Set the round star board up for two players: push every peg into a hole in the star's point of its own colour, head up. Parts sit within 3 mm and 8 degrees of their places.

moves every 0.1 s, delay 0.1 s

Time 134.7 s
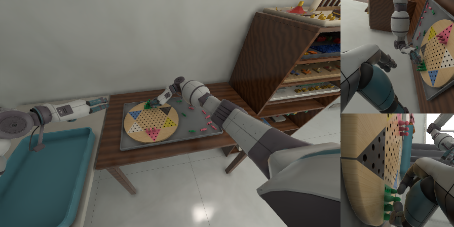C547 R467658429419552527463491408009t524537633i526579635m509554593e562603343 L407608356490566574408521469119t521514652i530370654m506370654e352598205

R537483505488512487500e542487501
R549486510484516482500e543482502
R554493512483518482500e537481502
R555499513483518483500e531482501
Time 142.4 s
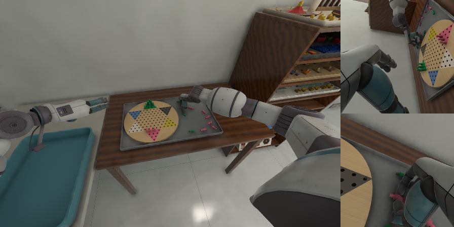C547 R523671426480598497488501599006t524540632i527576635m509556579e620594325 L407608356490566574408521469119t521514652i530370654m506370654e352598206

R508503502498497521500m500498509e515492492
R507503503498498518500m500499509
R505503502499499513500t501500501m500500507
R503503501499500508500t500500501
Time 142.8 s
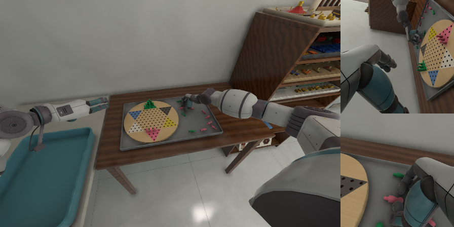C547 R525671426452588492483500599008t524538632i526579635m509554588e626591321 L407607356490566574407521469119t521514652i530370654m506370654e352598206

hold
R500503500500500501500
hold
Rt498499501
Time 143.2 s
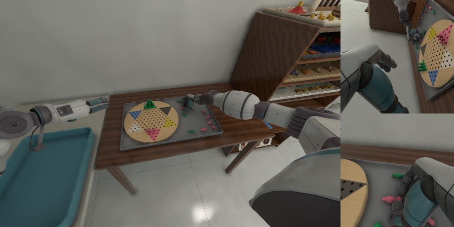C547 R525671427446584491483499599008t525538633i526579635m509554592e627591321 L407607356490566574408521469119t521514652i530370654m506370654e352598206

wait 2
R501503499t499503501i500497501m500500501
R502502499t499504500i500495500
R501503499
Rt499503500i501495500
Ri501495500
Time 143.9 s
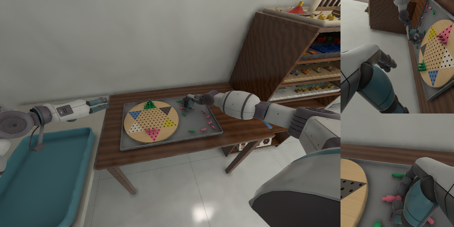C547 R526671427446584491483499599003t525541633i527574635m509554593e627591320 L407607356490566574408521469119t521514652i530370654m506370654e352598206

R500503500t499502500i501495500
Rt499500500i500499499
Rt499504498i500496497m500500497
Rt500508496i501493495m500499496
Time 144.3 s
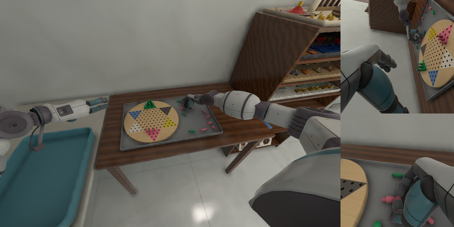C547 R526671427446584491483499599001t525541633i527571636m509554593e627591320 L407607356490566574408521469119t521514652i530370654m506370654e352598206

Rt500509496i502492496
Rt500510496i502491496m500500496
R500501500m500500496
R500492501m500500496
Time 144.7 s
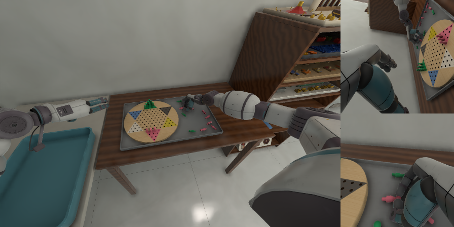C547 R526671426446584491483499599000t525543632i528570635m509554588e627591320 L407607356490566574408521469119t521514652i530370654m506370654e352598206

R499480502i501491496m500500496
R498460501501499500500t501508497i501492496m500500496
R496446497502497499500t501505498i500495497m500500496
R489441489508489495500t501504499i500496498m500500496
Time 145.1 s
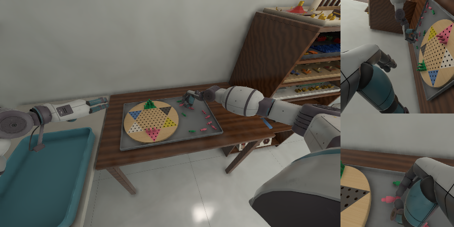C547 R525659426447584492482498598000t524543632i527570635m509554582e630588320 L407607356490566574408521469119t521514652i530370654m506370654e352598205

R480448478515480491500t502505498i501495498m500501497e512475501
R469465467521474489500t501507497i501494497e508482501
R461481458524470487500t501508497i501493497m500502499
R456493452526469487500t501509496i501492496
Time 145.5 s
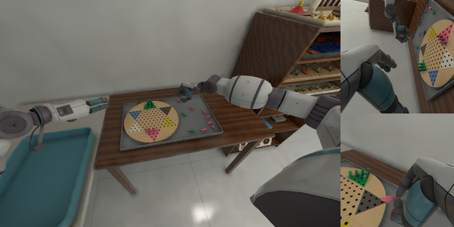C547 R516640416461592500453480586000t524543633i527570635m509555579e635578320 L407607356490566574408521469119t521514652i530370654m506370654e352598206

R455498450527470488500t502510496i502491495
R455500449528471488500
R455499450529472489500t502511496i502490495
R455499450529472490500
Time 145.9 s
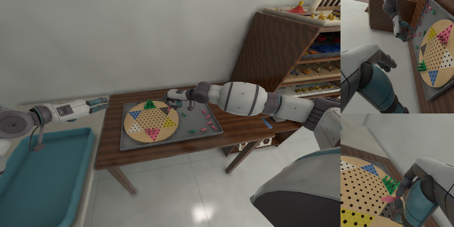C547 R497639396475593526417465545000t525543633i527570635m509556578e634580320 L407607356490566574408521469119t521514652i530370654m506370654e352598206

R455500450529473490500
R456501450530475490500e485517505
R458501451531476491500e483518505
R464502457532476492500e485516504
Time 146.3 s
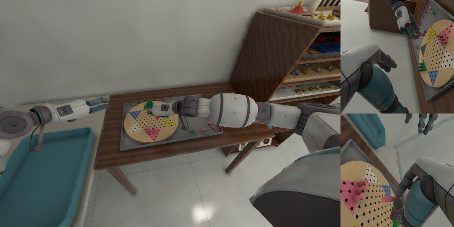C547 R478638376473578556404471494000t525544633i527570636m509556578e628587322 L407607356490566574408521469119t521514652i530370654m506370654e352598206

R471506465531477493500e488514503
R482508478524483495500e492510501
R492511489514490497500e496506499
R497508496506496499500t502508495i502491495e499503499
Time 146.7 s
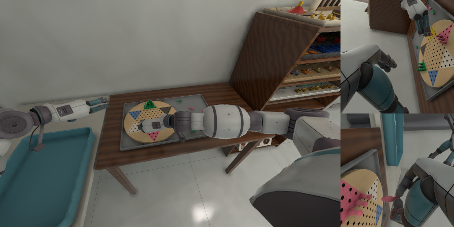C547 R467640364461555574409491459000t525544633i527570636m509556578e623594323 L407607356490566574408521469119t521514652i530370654m506370654e352598206

R499504499501499500500t501505497i501494497
Rt501504498
R500500501i500495498
hold
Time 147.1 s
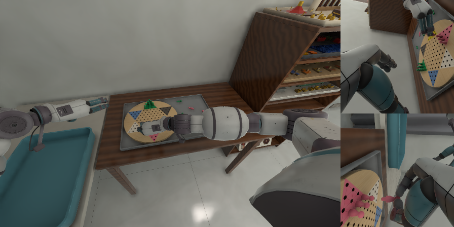C547 R466641364459553575410492457000t525543633i527570636m509556578e622595323 L407607356490566574408521469119t521514652i530370654m506370654e352598206

hold
hold
R501511501497500508500
R502521501494500514500e508525475
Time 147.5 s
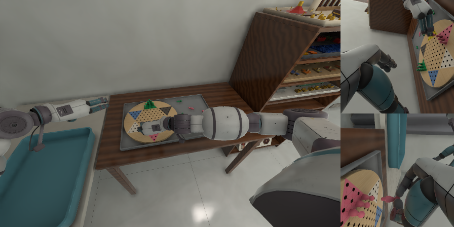C547 R466641364459553574410490457000t525543633i527570636m509556578e622595323 L407607356490566574408521469119t521514652i530370654m506370654e352598206

R503525499495500510500t501506497e505524479
R502520500t501507497i501494497e500517487
R500520500t501506497i501495497e498514490
R499517499t501505498i501495498e497512492
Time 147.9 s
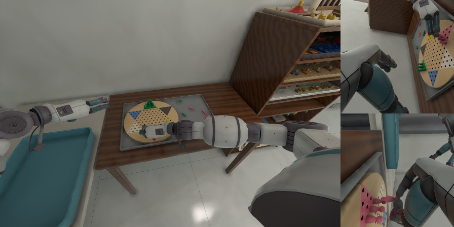C547 R467651364452552571412478458000t525543633i527570636m509556578e623603315 L407607356490566574407521469119t521514652i530370654m506370654e352598205

R500513499e498509494
R500507500e499505497
Re500501499
hold
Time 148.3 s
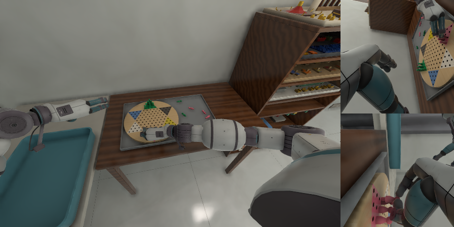C547 R467655364453551571412478458000t525543634i527570636m509556578e623607313 L407607356490566574408521469119t521514652i530370654m506370654e352598206

hold
R500500499
hold
R501502499
R501503500
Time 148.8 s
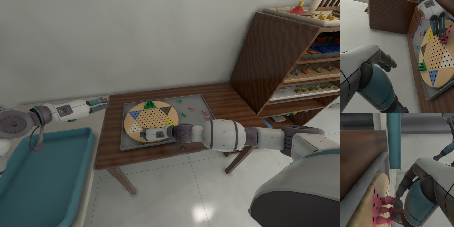C547 R467656364453552571412478458000t525543634i527570636m509556578e623607313 L407608356490566574408521469119t521514652i530370654m506370654e352598206

R500503500
hold
R500502500t502506497
Rt502507497i501494497
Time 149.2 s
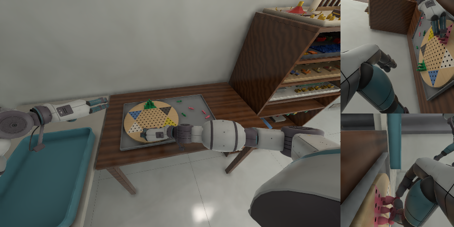C547 R467656364453552571412478458000t525543634i527570636m509556578e623607312 L407607356490566574408521469119t521514652i530370654m506370654e352598206

Rt502508496i501493496
Rt502509496i501492496
R500500501t503511495i502491495
R500494501i502490495
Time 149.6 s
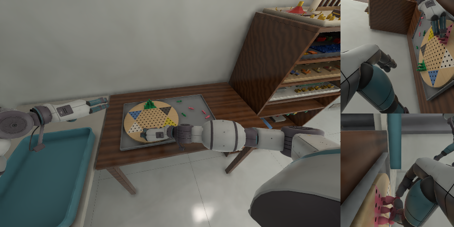C547 R467657364453552571412478458000t525543633i527570636m509556578e623607312 L407608356490566574408521469119t521514652i530370654m506370654e352598206

R500486500
R500474500t501508496i501493496
R500467500t500505497i500496498
R500471501t501506497
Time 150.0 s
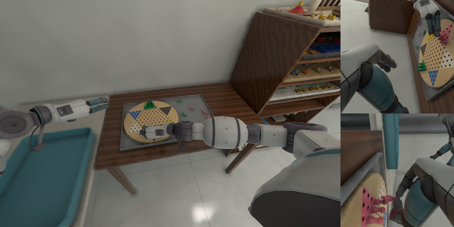C547 R467649364453551572412478458000t526543634i527570636m509556578e624604314 L407607356490566574408521469119t521514652i530370654m506370654e352598206

R500482500
R500492500t501506497i501496498
R500497500
hold
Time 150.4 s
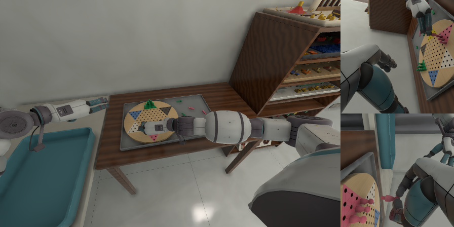C547 R467642364453552571412478458000t526543634i527570636m509556578e625598317 L407608356490566574408521469119t521514652i530370654m506370654e352598206

hold
R499511501503500497500
R498521501506500494500
R498522500504500495500
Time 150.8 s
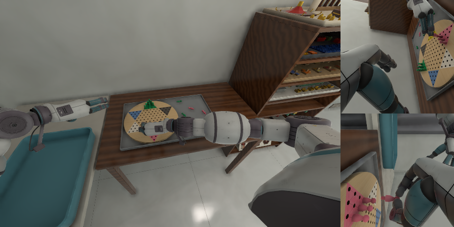C547 R467643364453551572412480457000t526543634i527570636m509556578e624599318 L407607356490566574408521469119t521514652i530370654m506370654e352598206

R499519499t501507497i501495498
R500518500t500506497i500496498
R500516500
R500511500
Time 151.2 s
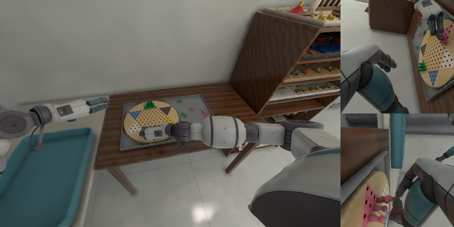C547 R466653364456551574411485457000t526543634i527570636m509556578e622603316 L407607356490566574408521469119t521514652i530370654m506370654e352598206

R500507500
R500502500
hold
hold
hold
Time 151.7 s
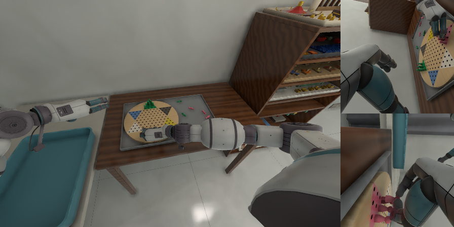C547 R466656364456551574411485457000t526543633i527570636m509556578e622605315 L407607356490566574408521469119t521514652i530370654m506370654e352598206

R500501499
R500502499
R500502500
R500502500
R500503500
